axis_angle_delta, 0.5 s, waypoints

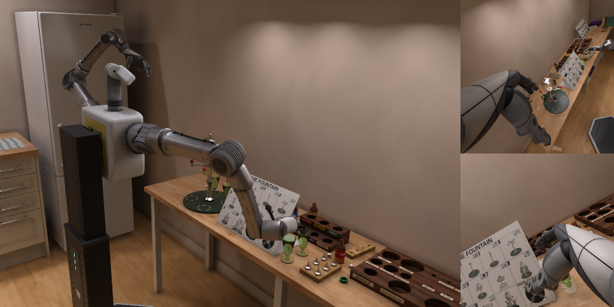R 517 -578 990, 39 81 -43, 91 -42 2, 81, tips 11 2 134, 26 99 136, 7 100 135, -11 43 71. L 343 351 1523, -9 -15 -98, -85 53 0, 99, tips 9 6 133, 26 -109 135, 7 -109 135, -11 -44 72. Base. Camera -669 -1614 1782, 62 72 -30, 76 -64 3

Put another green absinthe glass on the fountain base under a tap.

right position: -2.3 -8.4 -7.4; rotation: 0.26 -0.08 -0.96 20.5; gripper: 8.1; thumb: 0.0 0.0 0.0; index: 0.0 0.0 0.0; middle: 0.0 0.0 0.0; ring: 0.0 0.0 -0.1
left position: 0.0 0.0 0.0; gripper: 9.9; thumb: 0.0 0.1 0.0; index: 0.0 0.0 0.0; middle: 0.0 0.0 0.0; ring: 0.0 0.0 0.0
base: 0.0 0.0 0.0
